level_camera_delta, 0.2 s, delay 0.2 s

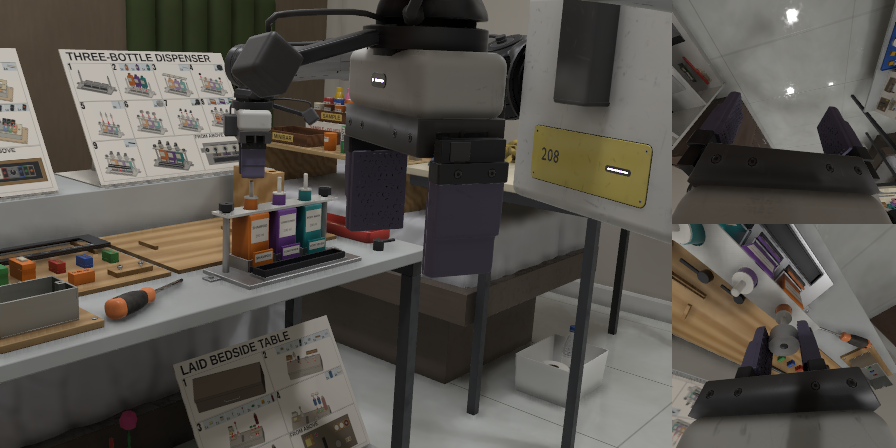R -137 217 1316, 0 100 0, 22 0 -98, 33. L 50 106 444, 0 100 0, -38 0 93, 94. Base. Camera 400, 1 23 97, 100 -4 0

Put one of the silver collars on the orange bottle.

R500506500500500500467 B500500500
